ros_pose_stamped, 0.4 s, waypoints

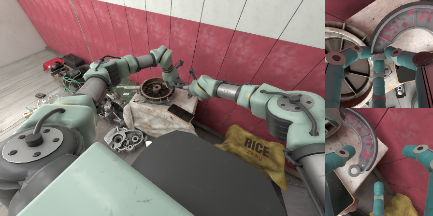R 666 209 535, 64 35 -69, 49 -87 1, 79, tips 0 -48 146, 41 24 147, -41 24 147. L 661 339 496, 33 -13 -94, 17 -97 19, 14, tips 0 18 146, 17 -10 146, -7 -4 145. Camera 89 45 1049, 53 36 -77, 56 -83 0
right_pose: {position: {x: 0.6656, y: 0.2087, z: 0.5350}, orientation: {x: -0.889, y: -0.232, z: -0.383, w: 0.096}}
right_gripper: {position: 0.0794}
right_thumb: {thumb_x: 0.0000, thumb_y: -0.0475, thumb_z: 0.1464}
right_index: {index_x: 0.0414, index_y: 0.0238, index_z: 0.1466}
right_middle: {middle_x: -0.0415, middle_y: 0.0238, middle_z: 0.1466}
left_pose: {position: {x: 0.6607, y: 0.3395, z: 0.4958}, orientation: {x: 0.979, y: 0.099, z: 0.159, w: 0.083}}
left_gripper: {position: 0.0141}
left_thumb: {thumb_x: 0.0000, thumb_y: 0.0180, thumb_z: 0.1460}
left_index: {index_x: 0.0167, index_y: -0.0103, index_z: 0.1459}
left_middle: {middle_x: -0.0065, middle_y: -0.0037, middle_z: 0.1453}

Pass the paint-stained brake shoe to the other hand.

right_pose: {position: {x: 0.6835, y: 0.2170, z: 0.4963}, orientation: {x: -0.881, y: -0.249, z: -0.389, w: 0.099}}
right_gripper: {position: 0.0800}
right_thumb: {thumb_x: 0.0000, thumb_y: -0.0471, thumb_z: 0.1464}
right_index: {index_x: 0.0417, index_y: 0.0240, index_z: 0.1466}
right_middle: {middle_x: -0.0417, middle_y: 0.0240, middle_z: 0.1466}
left_pose: {position: {x: 0.6607, y: 0.3395, z: 0.4962}, orientation: {x: 0.979, y: 0.100, z: 0.159, w: 0.084}}
left_gripper: {position: 0.0000}
left_thumb: {thumb_x: 0.0020, thumb_y: 0.0036, thumb_z: 0.1387}
left_index: {index_x: -0.0037, index_y: 0.0037, index_z: 0.1337}
left_middle: {middle_x: 0.0063, middle_y: 0.0006, middle_z: 0.1383}
